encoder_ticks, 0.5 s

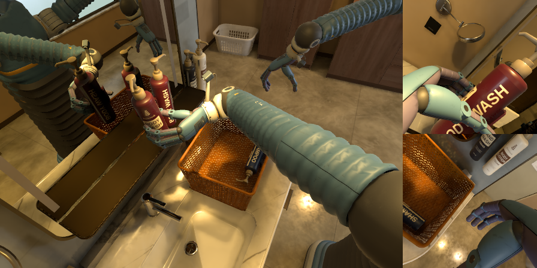R joints 131 49 -124 107 -86 65 -127, 706 -270 309, -23 -1 -97, 97 2 -23, 97, tips 15 -15 141, 23 97 142, 6 97 142, -11 98 137. L joints 129 19 -136 87 51 -94 -154, 950 244 474, 96 26 -10, 27 -96 9, 60, tips 15 5 143, 23 -69 142, 5 -70 142, -10 -71 138. Torso joints 380. Camera 575 578 937, 36 -56 -74, -87 -48 -6
3539,2602,635,3263,1069,2792,602,97,15,-15,141,23,97,142,6,97,142,-11,98,137,3512,2261,505,3041,2624,983,293,60,15,5,143,23,-69,142,5,-70,142,-10,-71,138,380

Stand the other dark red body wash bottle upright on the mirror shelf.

3540,2603,635,3266,1068,2792,603,98,15,-14,141,23,97,142,6,97,142,-11,97,138,3439,2262,510,2976,2473,1025,284,45,17,-22,147,21,-51,136,6,-61,139,-11,-66,136,380
